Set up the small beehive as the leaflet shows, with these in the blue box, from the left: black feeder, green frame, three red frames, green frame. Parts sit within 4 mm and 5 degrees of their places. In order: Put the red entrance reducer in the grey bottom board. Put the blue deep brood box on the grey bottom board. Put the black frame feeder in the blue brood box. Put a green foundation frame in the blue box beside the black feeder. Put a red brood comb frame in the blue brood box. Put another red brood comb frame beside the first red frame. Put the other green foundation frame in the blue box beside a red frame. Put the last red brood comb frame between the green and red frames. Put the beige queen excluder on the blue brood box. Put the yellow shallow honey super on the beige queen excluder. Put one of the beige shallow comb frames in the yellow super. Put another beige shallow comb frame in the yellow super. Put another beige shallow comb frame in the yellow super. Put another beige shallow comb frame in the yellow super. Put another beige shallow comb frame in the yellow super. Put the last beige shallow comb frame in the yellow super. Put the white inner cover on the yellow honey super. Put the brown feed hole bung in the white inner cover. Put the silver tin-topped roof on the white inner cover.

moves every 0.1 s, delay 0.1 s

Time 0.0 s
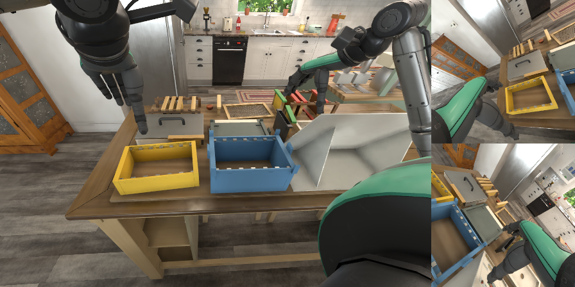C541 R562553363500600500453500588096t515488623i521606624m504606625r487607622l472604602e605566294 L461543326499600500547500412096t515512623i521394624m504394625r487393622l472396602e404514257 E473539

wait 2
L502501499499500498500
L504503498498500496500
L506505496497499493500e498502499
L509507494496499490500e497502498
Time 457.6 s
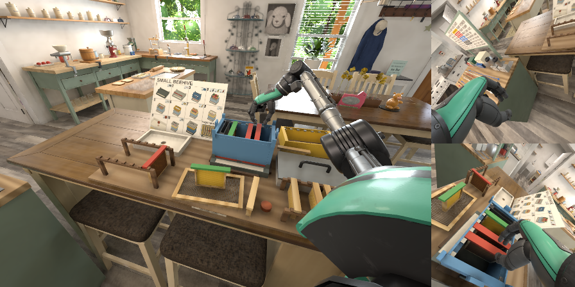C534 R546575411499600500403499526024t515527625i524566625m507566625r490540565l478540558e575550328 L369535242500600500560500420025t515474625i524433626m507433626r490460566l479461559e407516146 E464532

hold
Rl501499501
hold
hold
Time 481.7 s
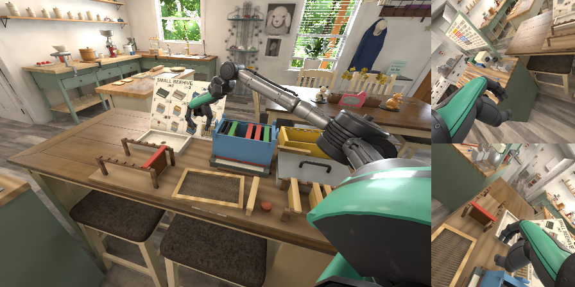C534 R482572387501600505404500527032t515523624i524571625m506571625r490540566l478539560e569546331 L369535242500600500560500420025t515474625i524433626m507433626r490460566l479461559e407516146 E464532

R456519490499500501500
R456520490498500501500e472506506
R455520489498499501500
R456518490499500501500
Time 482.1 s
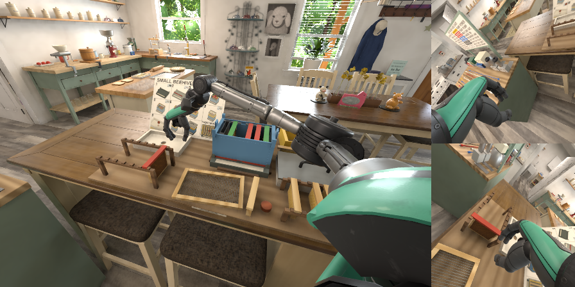C534 R462581382500600502403500526032t515523624i524571625m506571625r490540566l478539560e556549334 L369535242500600500560500420025t515474625i524433626m507433626r490460566l479461559e407516146 E464532

R459518490499500501500
R464516492499500501500
R475511494
R485506496
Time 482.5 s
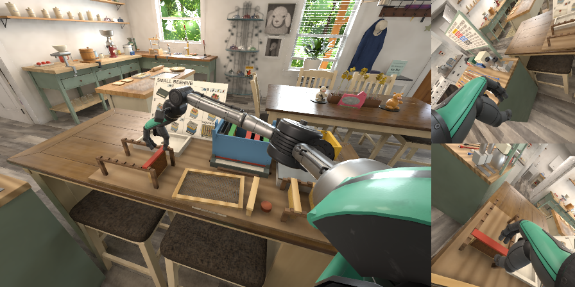C534 R447588379500600500404500526032t515523624i524571625m506571625r490540566l478539560e544552334 L369535242500600500560500420025t515474625i524433626m507433626r490460566l479461559e407516146 E464532

R493503499
hold
hold
R500499499499500500500
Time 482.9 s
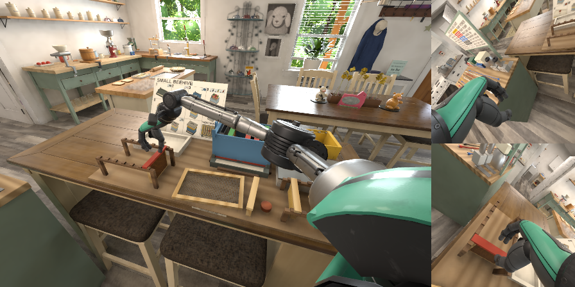C534 R445589378499600500404499526032t515523624i524571625m506571625r490540566l478539560e542553334 L369535242500600500560500420025t515474625i524433626m507433626r490460566l479461559e407516146 E464532

hold
R500500500
hold
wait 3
R501508500
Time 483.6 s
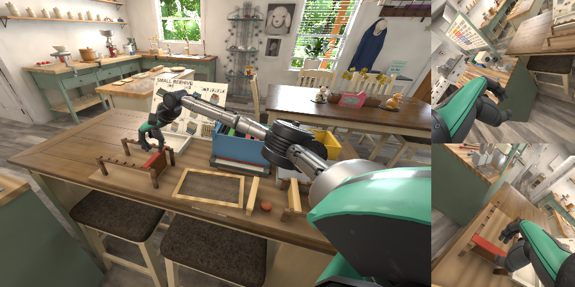C534 R445589378499600499404500526032t515523624i524571625m506571625r490540566l478539560e542553334 L369535242500600500560500420025t515474625i524433626m507433626r490460566l479461559e407516146 E464532

R502516501501500500500
R502517501
R501513500
R501508500
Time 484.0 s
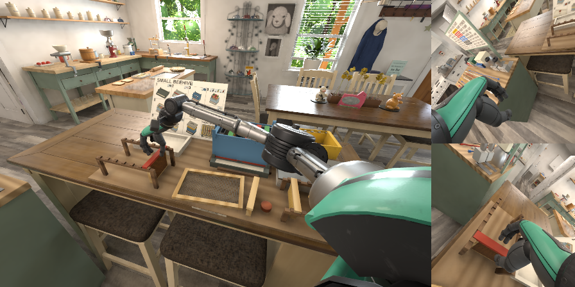C534 R445595378499600500404499526032t515523624i524571625m506571625r490540566l478539560e543555333 L369535242500600500560500420025t515474625i524433626m507433626r490460566l479461559e407516146 E464532

R500502500
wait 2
Rt500503500i500498500m500498500
Rt500508500i500493500m500492500
Rt500503500i500497500m500498500
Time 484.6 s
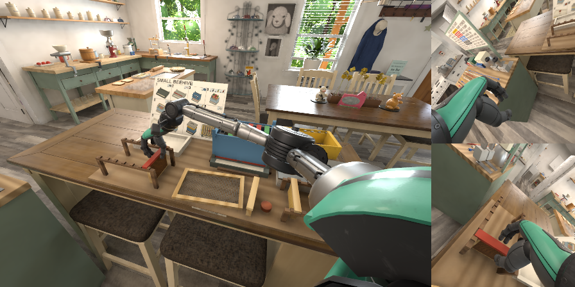C534 R445596378499600500404499526030t515524624i524570625m506570625r490540566l478539560e543556333 L369535242500600500560500420025t515474625i524433626m507433626r490460566l479461559e407516146 E464532

Rt501505499i499499500m500498499r500500499l501500499
Rt500500501i500499500m500498500r499500500l501500500
Rt500503500i500496500m500496500
Rr500500501
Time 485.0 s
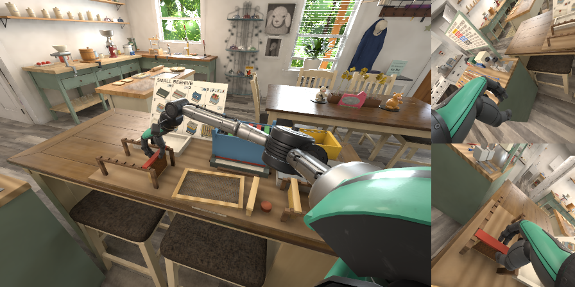C534 R445596378499600500404499526022t515529624i524566625m506565625r490540566l479539559e543556333 L369535242500600500560500420025t515474625i524433626m507433626r490460566l479461559e407516146 E464532

Rt500504500i500496500m500496500
Rt500501500i499500500m500499500
Rt501505498i499498499m500498499r500500498l500500499
Rt501508498i499497499m500497499r500500497l500500497
hold
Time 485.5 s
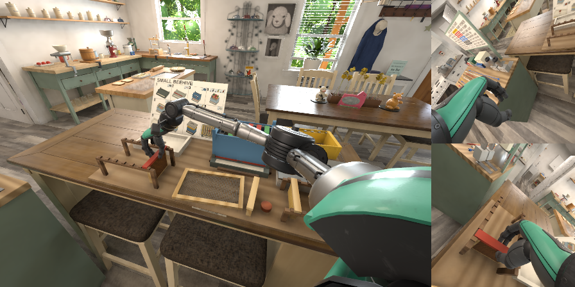C534 R445596378499600500404499526017t515532624i523563625m506564625r490540565l479539559e543556333 L369535242500600500560500420025t515474625i524433626m507433626r490460566l479461559e407516146 E464532

Ri500496499m500496498r500500497
Rt500507498r500500497l501501498
Rm499495498l501501498
R500498500r500500497l501501498
R500490500r500500497l500500498
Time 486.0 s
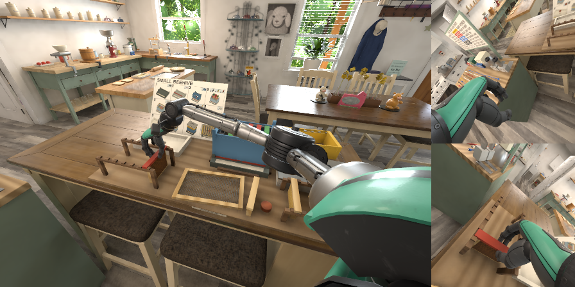C534 R445596378500600500404500526016t515532624i524563625m506563625r490540561l479540555e543556333 L369535242500600500560500420025t515474625i524433626m507433626r490460566l479461559e407516146 E464532

R500480500
R501474499m500496499r500501497l500500498
R500472499e500486503
R500470500
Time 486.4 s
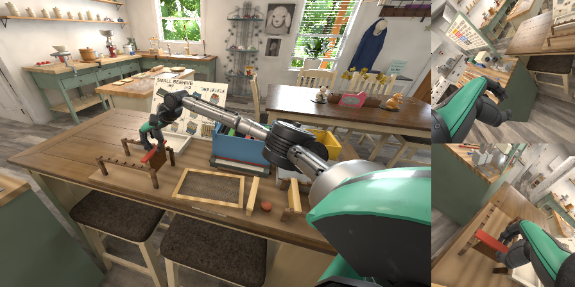C534 R445586378499600500404499526016t515532624i524563625m506563625r490541558l479540553e543551334 L369535242500600500560500420025t515474625i524433626m507433626r490460566l479461559e407516146 E464532

R500470500r499501499l500501498
R500471500
R500471500
R501470500r500501499
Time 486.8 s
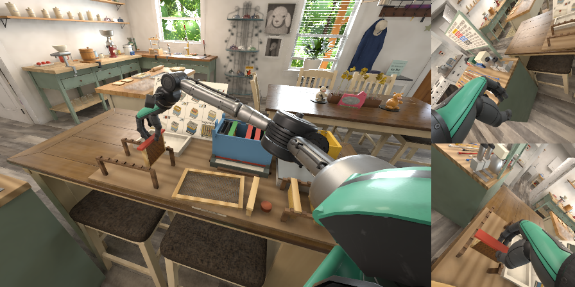C534 R446573378499600500404499526016t515532624i524563625m506563625r490542557l478541551e541546335 L369535242500600500560500420025t515474625i524433626m507433626r490460566l479461559e407516146 E464532

R503471501
R507473502
R513474504
R523474509
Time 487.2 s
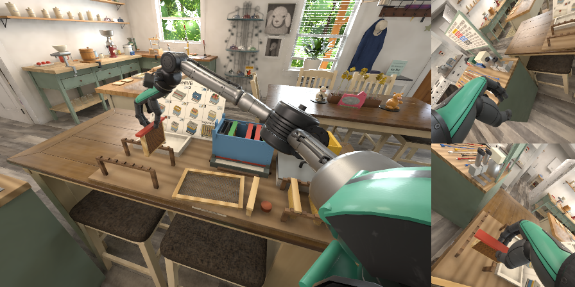C534 R449561379500600500403499526016t515532624i524563625m506563625r490542556l478541551e542542336 L369535242500600500560500420025t515474625i524433626m507433626r490460566l479461559e407516146 E464532

R533475513
R541478516e522490500
R545480517e523489500
R546480518
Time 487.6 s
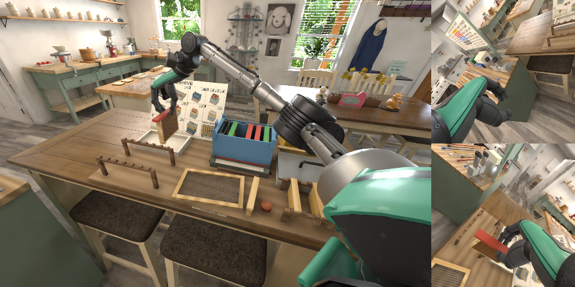C534 R465552386499600500403499526016t515532624i524563625m506563625r490542556l478541551e551538336 L369535242500600500560500420025t515474625i524433626m507433626r490460566l479461559e407516146 E464532

R545482517
R545483518
R546488518
R548496518
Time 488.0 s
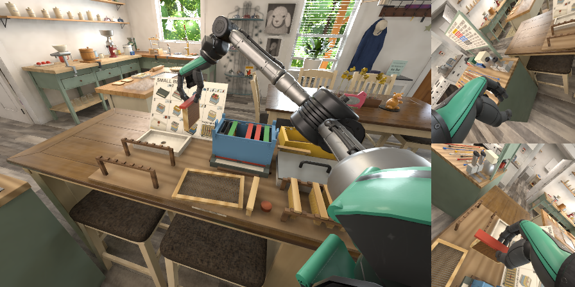C534 R485545394499600500403499526016t515532624i524563625m506563625r490542556l478541551e559535335 L369535242500600500560500420025t515474625i524433626m507433626r490460566l479461559e407516146 E464532

R548504518
R547510518
R547513519
R546514518e514499496
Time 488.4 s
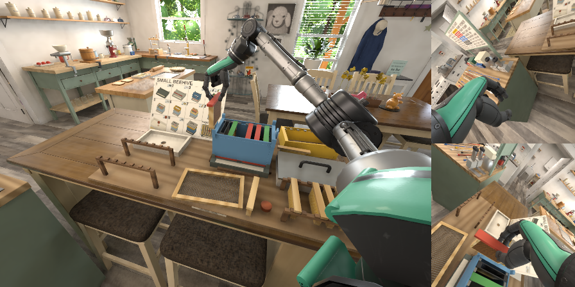C534 R505548402499600500403499526016t515532624i524563625m506563625r490542556l478541551e566537333 L369535242500600500560500420025t515474625i524433626m507433626r490460566l479461559e407516146 E464532

R545515517500499499500
R543513517
R539513515
R528508511
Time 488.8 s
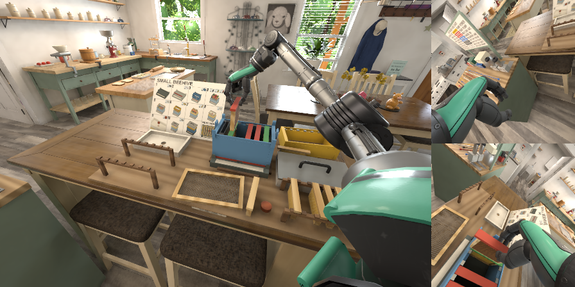C534 R524555410499600500403499525016t515532624i524563625m506563625r490542556l478541551e569536332 L369535242500600500560500420025t515474625i524433626m507433626r490460566l479461559e407516146 E464532

R517505506
R507502503
hold
hold
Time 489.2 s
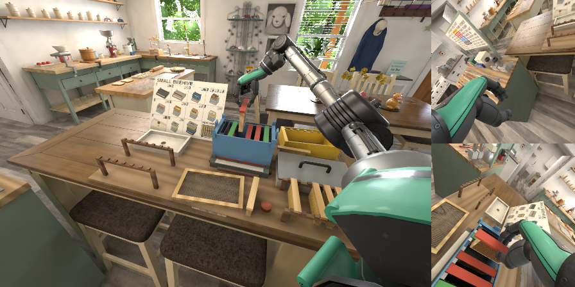C534 R528557412499600500403499525016t515532624i524563625m506563625r490542556l478541551e569536332 L369535242500600500560500420025t515474625i524433626m507433626r490460566l479461559e407516146 E464532

hold
hold
R499506499500501500500
R499513498500502500500
R499522499
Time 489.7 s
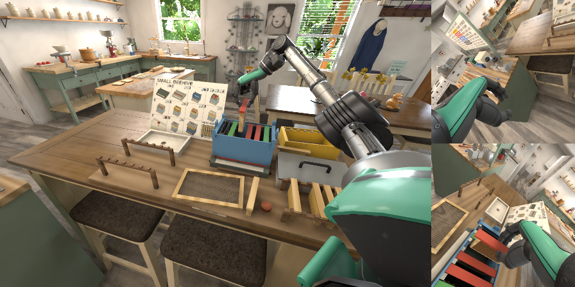C534 R528559411499600500403499526016t515532624i524563625m506563625r490542556l478541551e571538331 L369535242500600500560500420025t515474625i524433626m507433626r490460566l479461559e407516146 E464532

R500529500
R500533500
R501533500
R500529500
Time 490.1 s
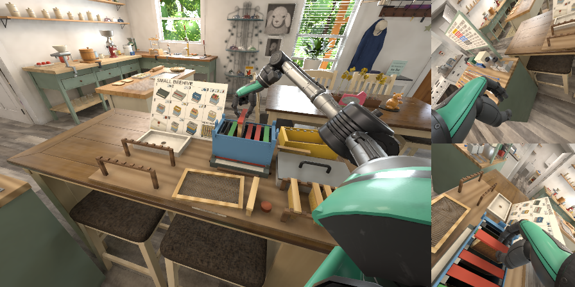C534 R528571411499600500404499526016t515532624i524563625m506563625r490542556l478541551e574543330 L369535242500600500560500420025t515474625i524433626m507433626r490460566l479461559e407516146 E464532

R500523499
R500517499
R501511500
R500505500
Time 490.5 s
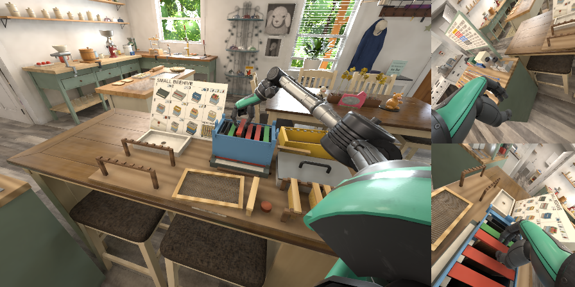C534 R528581411499600500404499527016t515532624i524563625m506563625r490542556l478541551e575546329 L369535242500600500560500420025t515474625i524433626m507433626r490460566l479461559e407516146 E464532

hold
Rt499507498m500495498r500501500
hold
hold
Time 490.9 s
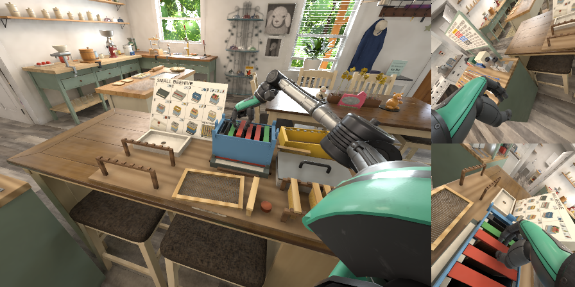C534 R528582411499600500404499527016t515532624i524563625m506563625r490543556l478541551e575546329 L369535242500600500560500420025t515474625i524433626m507433626r490460566l479461559e407516146 E464532

hold
R500500501500499500500
hold
R500499500
